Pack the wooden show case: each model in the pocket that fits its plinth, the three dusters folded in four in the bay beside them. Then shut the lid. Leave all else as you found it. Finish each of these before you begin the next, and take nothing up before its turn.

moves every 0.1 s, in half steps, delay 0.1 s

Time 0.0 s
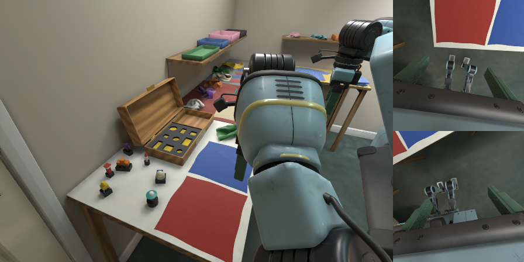C533 R612567401499600500553500585110e685532414 L533579341500600500553500585110e530550268

hold
B502499500
B509496500
B518491500
B528486500
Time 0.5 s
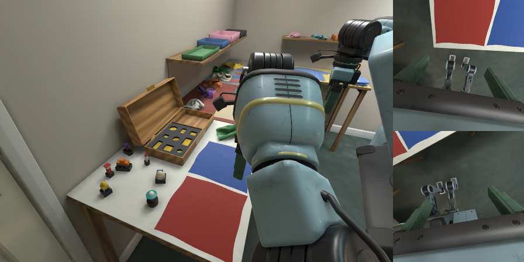C533 R610567404499600501553500585110e683532418 L532579343499600501553500585110e528550271

B537482500
B544479500
B550476500
B555474500
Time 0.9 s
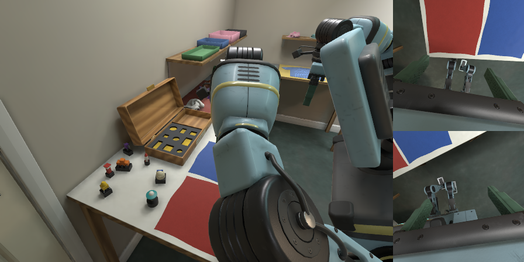C533 R599567421499600500553500585110e672532435 L521579361500600500553500585110e517550288

B558472499
B560470499
B562470500
B562470500
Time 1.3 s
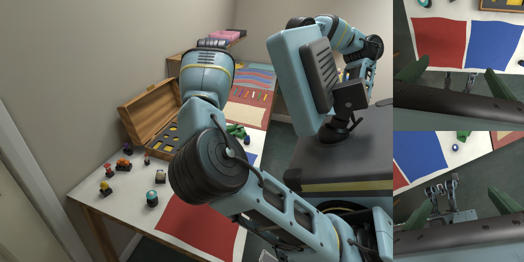C533 R584567446499600500553500585110e657532459 L505579386500600500553500585110e502550313

B560471500
B557472500
B552475500
B546478500
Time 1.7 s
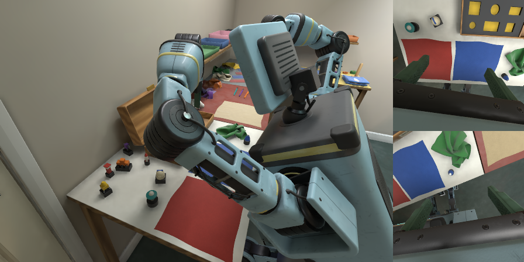C533 R569567469500600500553500585110e642532482 L490579409500600500553500585110e487550336

B539481500
B532484500
B523489500
B514493500
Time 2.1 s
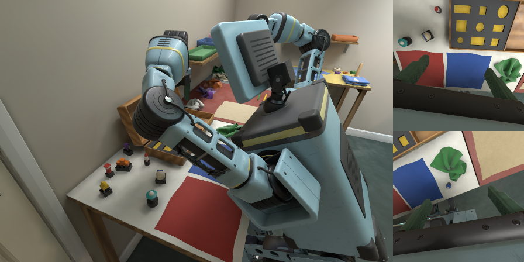C533 R560567483500600500553500585110e634532496 L482580423500600500553500585110e479550350

hold
hold
L501500496500500500497 B500500500
L497510483502498501500
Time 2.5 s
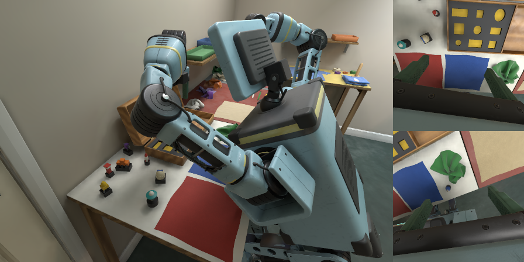C533 R560567483499600500553500585110e633532497 L482579423500600500553500585107e478550351

L490524469502498504494
L488538448503496507500
L485546431503494507495
L482552424504494508500
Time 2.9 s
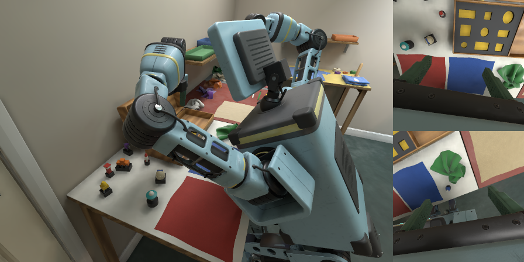C533 R560567484499600500553500585110e633532497 L479587413496600502550501586096e474555339

L482552424504494508494
L482552424503494507500e490548417
L482552424503494507494e494552418
L482552424504494508500
